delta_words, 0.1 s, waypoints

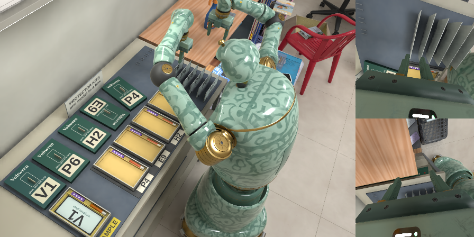R 293 925 1268, 0 100 0, 87 0 -49, 75. L 95 926 1074, 0 100 0, 88 0 -48, 26. Base. Camera 1898, 8 78 62, 99 -11 0

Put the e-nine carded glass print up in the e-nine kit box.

R right 0 L right 1 away 3 tipaway 0 B500499500
